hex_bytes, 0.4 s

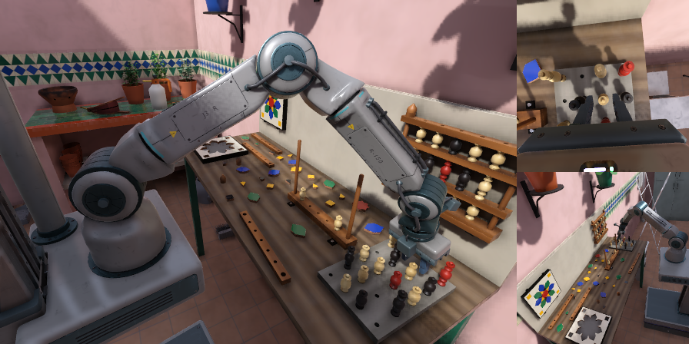R 379 488 452, 30 94 16, 46 1 -89, 35. Base. Camera 564, 0 48 88, 100 -1 0

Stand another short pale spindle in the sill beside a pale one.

77380595D800800800AD8800800800
